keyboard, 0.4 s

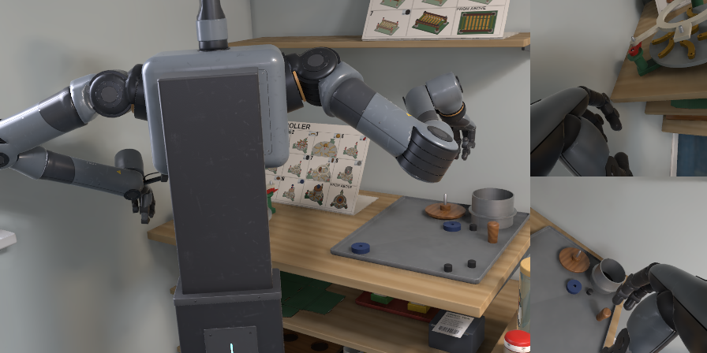R 462 447 1565, 0 100 0, 64 0 77, 63, tips 17 3 124, 27 80 125, 6 84 125, -13 41 66. L -376 607 1675, 0 100 0, 10 0 -100, 16, tips 18 -24 107, 26 -69 109, 6 -44 75, -13 -40 67. Base. Camera 1530, -2 29 96, 100 7 0

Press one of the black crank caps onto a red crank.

R> d32 f10 s59 q9 x23 thumb 0 14 0 index 0 -3 0 middle 0 -7 0
